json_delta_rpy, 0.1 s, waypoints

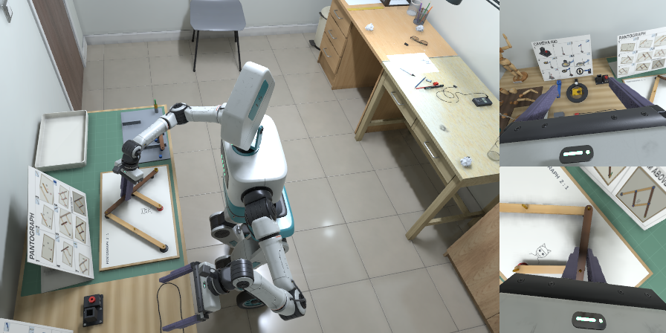R 565 -116 43, 24 25 -94, 70 -71 -1, 19. L 381 503 377, 83 0 -56, 3 -100 4, 128. Base. Camera 299 891 1510, -17 -60 -78, -98 17 8

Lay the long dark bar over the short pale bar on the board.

{"right": {"position": {"x": 0.1, "y": -0.1, "z": -3.0}, "grip": 0.28}}
